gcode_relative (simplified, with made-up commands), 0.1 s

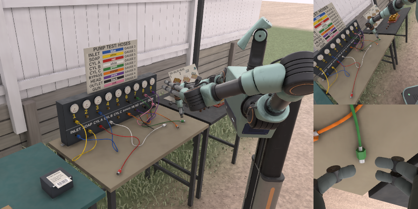R 283 -699 57, -24 -7 -97, -2 -100 7, 28, tips 0 -24 129, 12 21 131, -12 22 130. L 353 98 553, 4 -94 -34, -91 11 -40, 126, tips 0 102 126, 12 -103 129, -12 -103 129. Base. Camera 473 1138 981, 0 -91 -42, -100 -2 3

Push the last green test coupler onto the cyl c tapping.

T1 G91 G1 X-1.5 Y1.2 Z-4.7 A0.1 B-0.3 C0.0 S28.7
